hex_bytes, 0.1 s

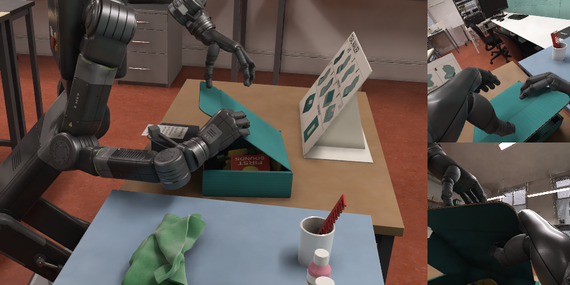R 66 530 1236, 51 27 82, 52 -85 -4, 2, tips 18 34 124, 20 52 125, 4 52 125, -12 52 121, -28 51 109. L 47 450 1304, 8 92 -38, -96 17 24, 80, tips 16 2 124, 21 -94 126, 4 -94 125, -13 -95 122, -27 -94 107. Base. Camera 1468, 1 43 90, 100 -3 0

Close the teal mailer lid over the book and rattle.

800800800800800800FFF7F380180C80080080080080080080080080080F7F27FF8267F27FE8158507EE2B1800800800800800800800800800800800800800800800800800800
